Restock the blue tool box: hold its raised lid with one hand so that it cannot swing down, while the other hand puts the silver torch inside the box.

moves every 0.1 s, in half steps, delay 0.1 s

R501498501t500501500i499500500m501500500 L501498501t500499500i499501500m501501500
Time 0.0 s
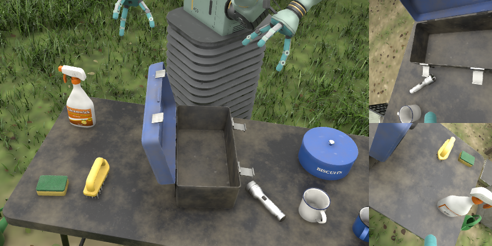C542 R453684583504559420400505499142t500418647i571541647m429541647e413680680 L565671525439564453448512585142t500582647i571459647m429459647e542599551

R507506495499500499500t500505500i496498500m504498500 L504506490498504496500t500491500i492505500m508505500
R515520487493500496500 L506516473497508492500t500488500i490506500m510506500
R529542472487498493500t500504500i496498500m504498500 L510536447496516483500t500489500i490505500m510505500
R539562460483498489500t500500501i499499500m501499500 L514554423495524476500t500492500i490505500m510505500
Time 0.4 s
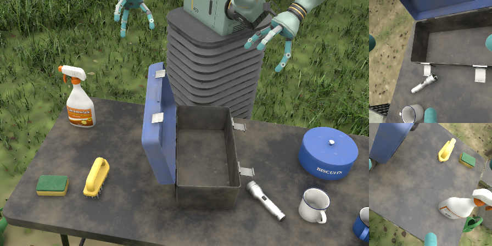C542 R455687581506556418400507498137t500423647i566538647m434538647e414685678 L566674521440566455453516587124t500570647i561465647m439465647e541602546

R548576454480498487500t500507502i490494503m510494503 L517568407493530472500t500494500i490505500m510505500
R552584452478498485500t500502500i499499500m501499500 L518576403492534471500t500495500i491506500m509506500
R555586455475498485500t500505501i492496502m508496502 L519578406492536471500t500494500i491506500m509506500
R556586459474496484500t500512502i483490502m517490502 L517580410492536471500t500493500i491505500m509506500
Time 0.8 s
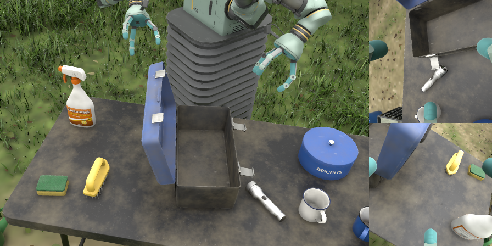C542 R464701571511545411401516496126t500427648i561535648m439535648e419705674 L569688504444575465475525593102t500562647i549472647m451472647e539616531

R556584462474496484500t500501500i499499500m501499500 L517582413492536471500t500492500i496502500m504502500
R552582461475496485500t500494498i509505497m491505497e595654500 L516582417492536473500t500492500i496502500m504502500
R549576458478496485500e617656494 L516584417493536475500t500495500i500500499m501500500
R545564454480496487500e617634488 L515588419495536476500t500498500i491505499m509505499e498596452
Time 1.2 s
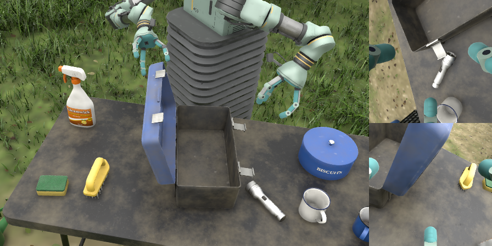C542 R472714565517532407403523490124t500428648i560535648m440535648e429724674 L572701491449582473498531595088t500554647i544474647m456475647e538628523

R535544456484498488500t500499499 L515590419496538475500t500501500i499501500m501501500
R524522465488498492500 L515590421495540476500t500499500i498501501m502501500
R513508477 L515592421496540478500t500496499i503499500m497498500
L514594423498540479500t500496500i502499500
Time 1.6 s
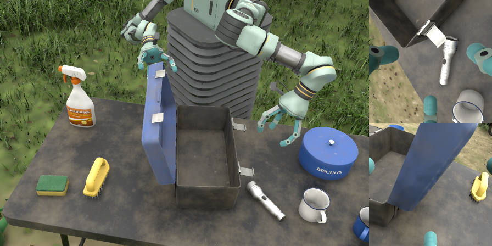C542 R478722557520522405405528487132t500426647i564537647m436537647e445742672 L575718476456588482526531592082t500552647i541476647m459476647e539645514

L514596426498542479500t500498500m498499500
L512598427499542480500
L511600432501542482500
L510602433502542483500
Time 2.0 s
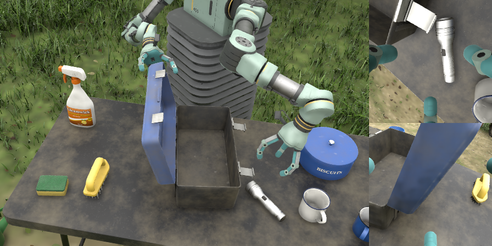C542 R479722556520522405405529486132t500426647i564537647m436537647e446743671 L578738461465594495555525580083t500549647i543475647m457475647e545668508

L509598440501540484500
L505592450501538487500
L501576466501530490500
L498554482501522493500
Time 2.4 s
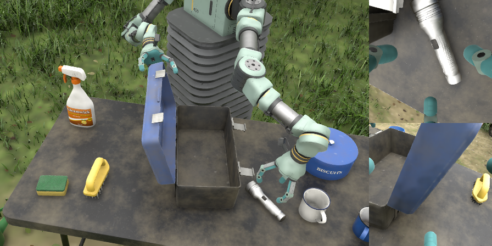C542 R479722556520522405405529486132t500426647i564537647m436537647e446743671 L579756452473596504574518565083t500549647i543475647m457475647e556684506

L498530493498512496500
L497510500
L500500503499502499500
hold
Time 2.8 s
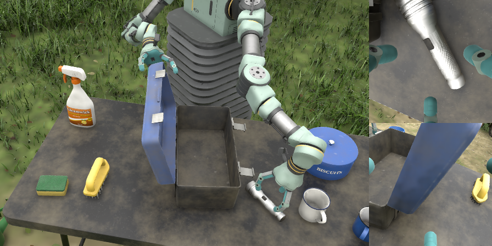C542 R479722556520522405405529486132t500426647i564537647m436537647e446743671 L579760450475597505578517561083t500549647i543475647m457475647e559687506

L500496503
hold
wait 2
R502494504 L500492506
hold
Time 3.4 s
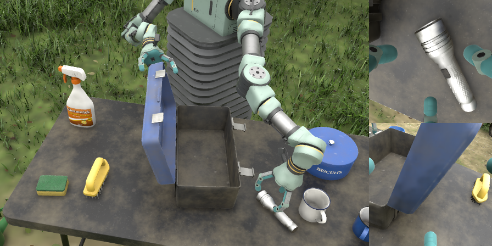C542 R479722556520522405405529486132t500426647i564537647m436537647e446743671 L579760450475597505578517560083t500549647i543475647m457475647e559688506

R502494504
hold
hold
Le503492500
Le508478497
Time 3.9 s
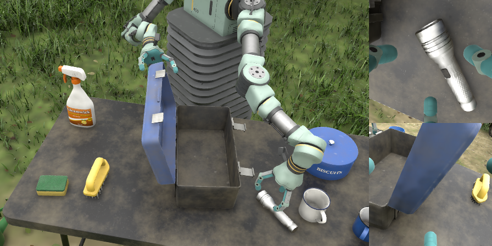C542 R479722556520522405405529486132t500426647i564537647m436537647e446743671 L579760450475597505578517561083t500549647i543475647m457475647e558687506

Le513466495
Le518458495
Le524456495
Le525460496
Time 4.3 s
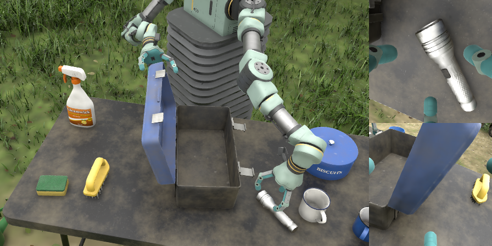C542 R479721556520522405405529486132t500426647i564537647m436537647e446743671 L579760451475597505578517561083t500549647i543475647m457475647e561679505

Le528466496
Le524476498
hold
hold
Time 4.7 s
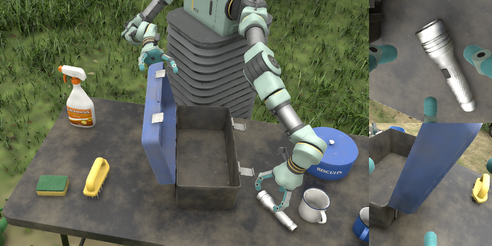C542 R479722556520522405405529486132t500426647i564537647m436537647e446743671 L579760451475597505578517561083t500549647i543475647m457475647e564674505

hold
R505502483t500502500i499499500m501499500e516510479 L507494501491500495500t500498500i498501500m501501500
R508508461t500512500i491495500m509495500e534518460 L514492497484500491500t500490500i491505500m509505500
R513510444499502499500t500513500i490494500m510494500e543520444 L517496491474500484500t500496500i495503500m505503500
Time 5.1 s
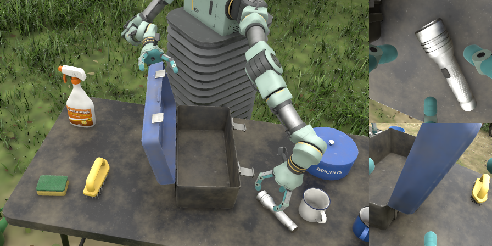C542 R479722556520522405405529486132t500426647i564537647m436537647e447743670 L579760450476597504578517560082t500549647i543476647m457475647e564673505

R513510441i490494500m510494500e540516444 L516506488468500479500t500489498i486508497m515508497
R511508453t500504500i490494500m510494500e531510455 L511516488465500476500t500496500i496502500m504502500
R507506469499500501500t500503500i490494500m510494500e518504468 L508520491464500475500t500490498i490506498m510506498
R502502486t500505500i490494500m510494500e508500483 L504526493464500475500t500501501i503498501m497499501
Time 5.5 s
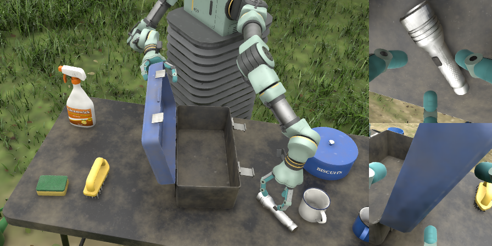C542 R481724545520521404405529487104t500439647i552530647m448530647e454746661 L582761447487598487580518557058t500538646i531482645m469482645e556667506

R501498496t500507500i490494500m510494500 L503530494466500475500i503498501
Rt500508500i490494500m510494500 L502540491477498481500m495497501
Rt500509500i490494500m510494500e498496496 L505550486487498488500e479566502
Rt500508500i496498500m504498500 L505546486e489574500
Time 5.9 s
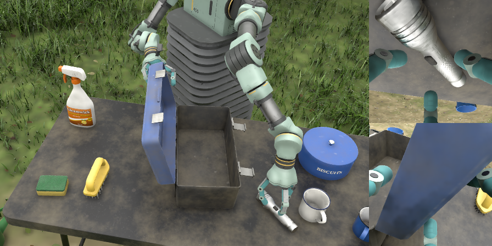C542 R481724543520521404405529487080t500447647i540523647m461523647e455746659 L583767445501595468583517553061t500539647i533481647m467481646e548667507

Rt500511500i495497500m504498500 L501534490e489564503
Rt500502500i496497499m504497499 L500516497
Rt500509498i485490496m515491496
R502498504t500518496i475484491m525484491
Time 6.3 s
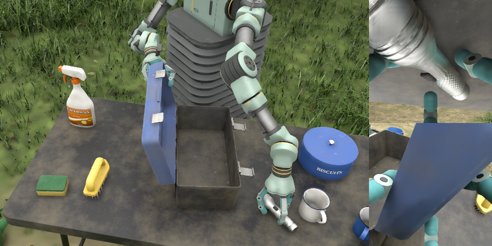C542 R481724543520521404405529487068t500455647i535522647m465521647e455746659 L584774442503594466583517554062t500539647i533481647m466481646e546678508

Rt500523494i472482488m528482488
Rt500521495i480484490m520484490
Rt500519496i489486495m511486495 Lt500490500i491505500m508505500
Rt500514498i498489499m502489499 Lt500493503i494503502m506503502
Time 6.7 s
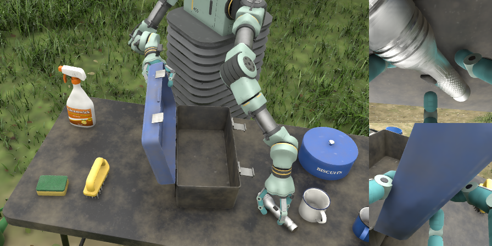C542 R481725543519521404405528488046t500457646i517519643m483519643e455746659 L584774442503594466583517554062t500539647i533481647m466481646e546678508

Rt500510499i502492501m498492501 L500494503t500487500i489506498m510506499
Rt500508499i505493501m495493501 Lt500485498i488507497m511506497
Rt500506499i507494501m493494501 Lt500483496i488507496m512507496
Rt500505499i508495501m492495501 Lt500485497i489507496m511507496
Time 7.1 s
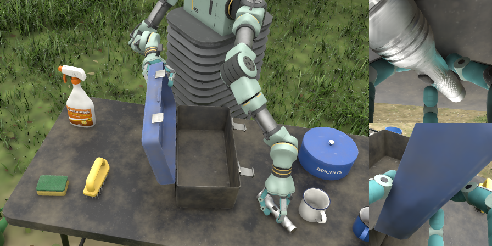C542 R481725543519521404405528488049t500456646i518520644m482520644e455746660 L584774442503594466583517554036t500525648i521487646m477485646e546678508

Rt500504500i509496502m491496502 Lt500486497i489509495m510509496
Rt500504500 Lt500485497i491509496m507509497
Rt500507499i502494500m498494500 Lt500483495i493509496m505509497
Rt500509499i498492499m502492499 Li494509496m503509497
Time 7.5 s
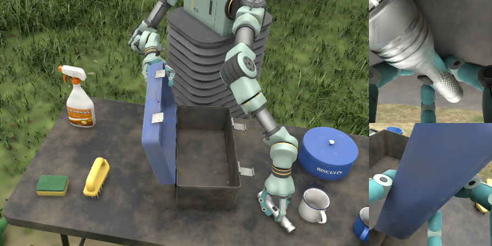C542 R481725543519521404405529487055t500455647i524520645m476520645e455746660 L584774442503594466583517554031t500524650i518486645m481485645e546678508

Rt500510498i497492498m503492498 Li495509496m503509498
hold
Rt500509499i498493499
Rt500508499i499493499m501493499
L502494504
L500482503
L499464499
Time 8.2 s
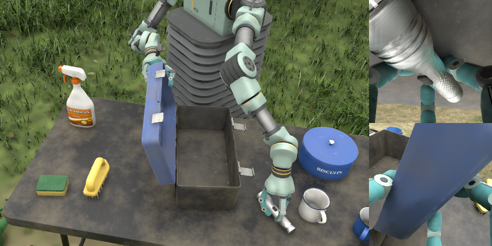C542 R481725543519521404405528487054t500456647i523520645m477520645e455746660 L584774442503594466583517554031t500523650i518486645m481485645e546678508

L495430493
L495398490
L490374493
L482366499500502500500
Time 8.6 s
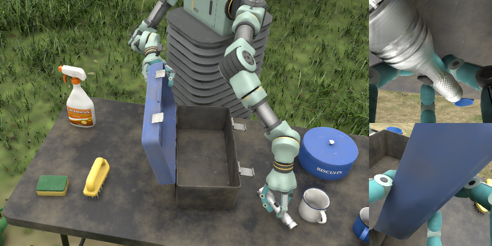C542 R481725543519521404405528487054t500456647i523520645m477520645e455746660 L583765441503594466583517553031t500523650i518486645m481485646e544671508

L465372517500504500500e461410524
L448386533500508500500e452406535
L427410556501514501500
L412434572501520501500
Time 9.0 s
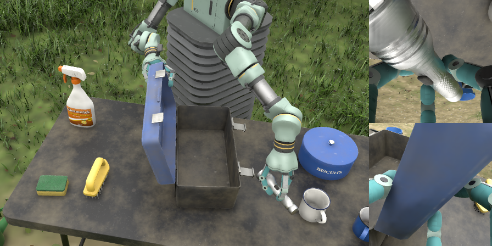C542 R481725543519521404405528487054t500456647i523520645m477520645e455746660 L577743442502594466584517552031t500523650i518486645m481485646e538654512

L403460582503522500500
L399478586501524499500
L398492588500526500500e430458561
L396498589500526500500e436464561
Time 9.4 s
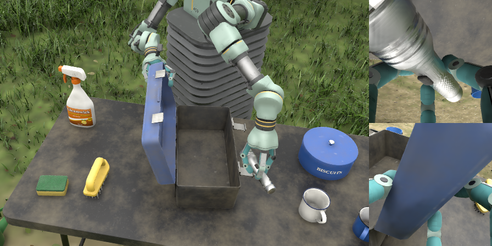C542 R481725543519521404405528487054t500456647i523520645m477520645e455746659 L558735457497594466591516539031t500523650i518486645m481485646e522640525

L396500587501524501500e436472564
L396500587501524501500e434482567
L396500584501522501500e434488569
L404498578500520500500e436490569
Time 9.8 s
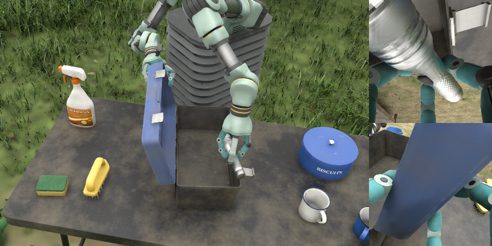C542 R481725543519521404405528487054t500456647i523520645m477520645e455747659 L542735470493594467595517526031t500523650i518486645m481485646e513635533

L423496563500516500500e450494557
L447496543500510500500e465498541
L473496524
hold
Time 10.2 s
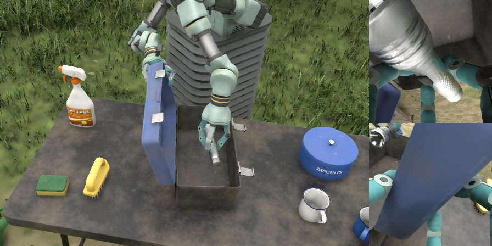C542 R481725543519521404405529487054t500456647i523520645m477520645e455746659 L527735481489594467597517517031t500523650i518486645m481485646e504634544

hold
hold
L500518503500504503500
L500544500500510503500
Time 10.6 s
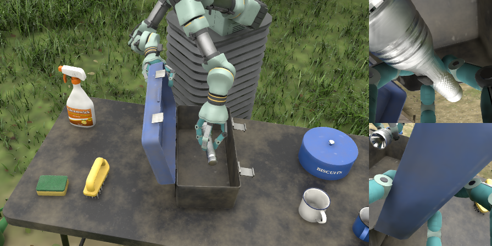C542 R481725543519521404405528487054t500456647i523520645m477520645e455746659 L525735482489594468597517516031t500523650i518486645m481485646e503633545

L497582497499516504500e486582465
L497608494496518504500e476620464
L496622496496514504500e469642474
L497620494497508503500e468652487
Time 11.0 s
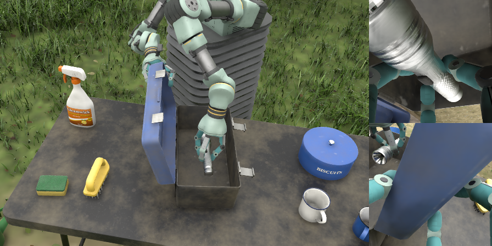C542 R481725543519521404405528487054t500456647i523520645m477520645e455746659 L524751481484593468598519507031t500523650i518486645m481485646e501645540

L496604496499504501500e472640501
L496584499e478620509
L497558500e489582509
L500536503e499548501
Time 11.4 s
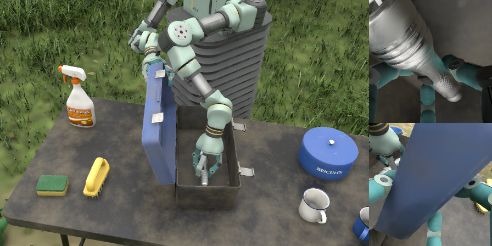C542 R481725543519521404405528487054t500456647i523520645m477520645e456746660 L523770479482593468598520504031t500523650i518486645m481485646e496669539

L501514501
hold
hold
Lt500501499i508496500m492495500
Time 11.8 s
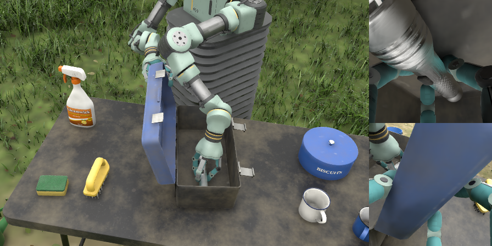C542 R481725543519521404405528487054t500456647i523520645m477520645e455746659 L523773479482593468598520504031t500523650i518486645m481485646e496675539

Lt500508498i507496499m493496499
Lt500507497i506497498
L500496503t500508497i506497498m492496499
L500498503t500515500i508497499m490495500
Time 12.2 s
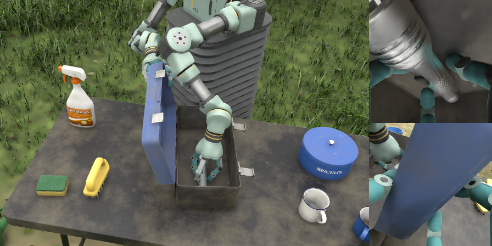C542 R481725543519521404405528487054t500456647i523520645m477520645e455746659 L523773479482593468598520504045t500530647i524482644m475481645e496675539

Lt500517501i511495501m493496501
Lt500510501i508497503m495499502
Lt500511500m498501501
Lt500511500i501500501
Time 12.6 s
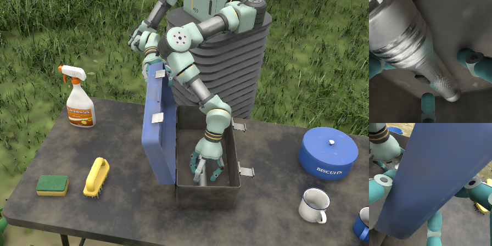C542 R481725543519521404405528487054t500456647i523520645m477520645e455746659 L523773479482593468598520504068t500542647i535477646m465477646e496675539

Lt500512500
Lt500509501
L503500503t500505502
Lt500500503
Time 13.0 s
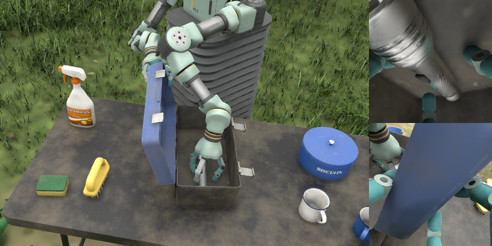C542 R481725543519521404405528487054t500456647i523520645m477520645e455746659 L523773479483593468598520504072t500549647i535477646m465478646e496675539

L504500504t500495502
L506490505t500492501
L509476511500500503500t500491499
L514444518t500494498
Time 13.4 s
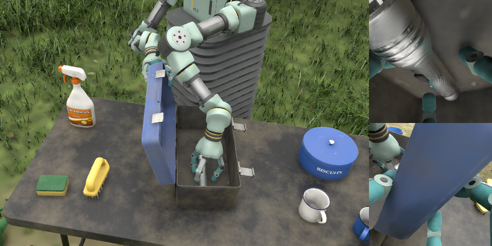C542 R481725543519521404405528487054t500456647i523520645m477520645e455746659 L524772480483593468598520504067t500542649i535477646m465478646e496675539

L518414528t500502498e499426507
L521396533t500505499i500501500e499406513
L526390534i500501501
L530390536t500501500i500501501m499501501
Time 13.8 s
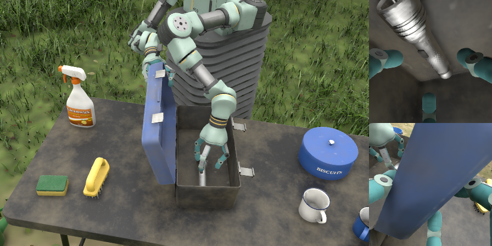C542 R481725543519521404405528487054t500456647i523520645m477520645e455746659 L527756484482593467598521504068t500543647i535478646m465478646e496659541

L534392537500500497500t500499500i500501501
L540396539500498497500e515406525
L547402543500498494500t500499499m500501500e520410526
L554412547
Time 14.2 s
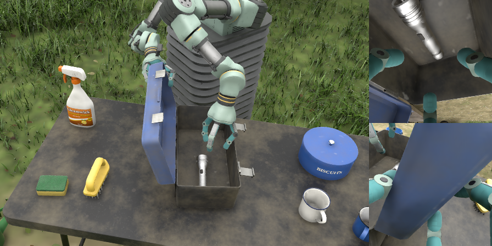C542 R481725543519521404405528487054t500456647i523520645m477520645e455746659 L533740490483593467598519505067t500542647i535479647m464479647e497647544

L557424547501498496500
L548444539501498496500
L534462528
L519480518
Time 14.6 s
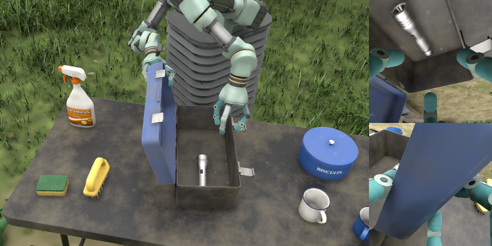C542 R481725543519521404405528487054t500456647i523520645m477520645e455747659 L542727497486594467598517506067t500542646i535479647m464479647e501633548

hold
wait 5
L503498503
hold
hold
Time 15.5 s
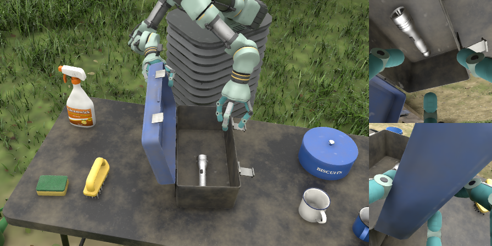C542 R481725543519521404405528487054t500456647i523520645m477520645e455747659 L543726498487594468599516506067t500542646i535479647m464479647e502631548

hold
R503496506i498495499m502495499 L500498503
R502496507t500499501i507501502m493501502
R500496508t500485502i526511504m474511504
R500496511t500473500i538518501m462518501
R499496510t500475499i534514499m466514499
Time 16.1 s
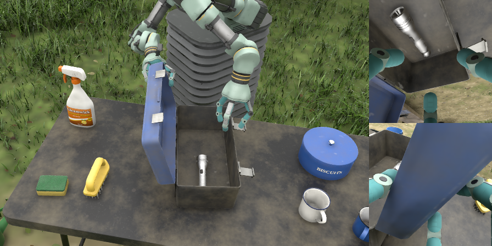C542 R482724544520521404405529487068t500451648i532523648m468523648e455747659 L543726498487594468598516506067t500542646i535479647m464479647e502631548

R498496511i519508497m481508497
R497492519t500494499
R494488533
R493472558i501500500m499500500
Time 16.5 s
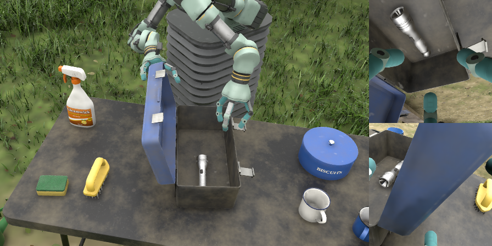C542 R481724545520521404405529487131t500427647i564537647m436537647e454747661 L543726498487594468598516506067t500542646i535479647m464479647e502631548

R491458578e477494546
R494440584e486498536
R499432575e506506514
R504438555e527516492
